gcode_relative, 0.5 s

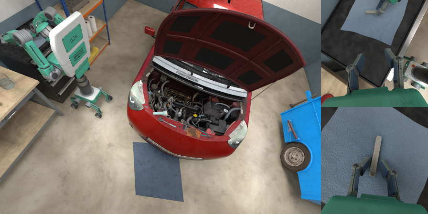R 635 -131 222, 53 21 -82, 38 -93 0, 22. L 515 95 350, 39 -50 -77, -79 -62 0, 50. Base. Camera -1120 897 1633, -2 -49 -87, -93 -31 19

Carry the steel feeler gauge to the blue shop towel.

T1 G91 G1 X-0.3 Y-0.3 Z10.3 A0.0 B0.2 C0.0 S29.8
